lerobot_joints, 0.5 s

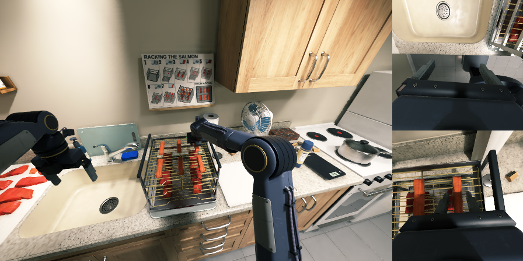R joints -23 41 -8 71 -32 43 30, 674 -96 411, 57 0 -82, 1 -100 0, 41. L joints 14 8 7 78 -21 91 -8, 418 370 493, 0 0 -100, 0 -100 0, 110. Torso joints 581. Base. Head -8 32. Camera 62 -11 887, 84 -12 -53, -14 -99 0
{"right_j1.pos": -23.2, "right_j2.pos": 40.6, "right_j3.pos": -7.9, "right_j4.pos": 70.8, "right_j5.pos": -31.9, "right_j6.pos": 43.4, "right_j7.pos": 30.2, "right_grip.pos": 38, "left_j1.pos": 14.2, "left_j2.pos": 8.2, "left_j3.pos": 7.4, "left_j4.pos": 78.4, "left_j5.pos": -21.1, "left_j6.pos": 90.9, "left_j7.pos": -7.5, "left_grip.pos": 100, "t1.pos": 581.2, "forward.pos": 0.0, "left.pos": 0.0, "turn_left.pos": 0.0, "pan.pos": -7.9, "tilt.pos": 32.1}

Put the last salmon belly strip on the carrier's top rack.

{"right_j1.pos": -23.0, "right_j2.pos": 35.4, "right_j3.pos": -5.2, "right_j4.pos": 64.1, "right_j5.pos": -28.2, "right_j6.pos": 57.7, "right_j7.pos": 23.6, "right_grip.pos": 38, "left_j1.pos": 14.1, "left_j2.pos": 8.2, "left_j3.pos": 7.4, "left_j4.pos": 78.4, "left_j5.pos": -21.1, "left_j6.pos": 90.9, "left_j7.pos": -7.5, "left_grip.pos": 100, "t1.pos": 581.2, "forward.pos": 0.1, "left.pos": 0.0, "turn_left.pos": 0.0, "pan.pos": -7.9, "tilt.pos": 32.1}
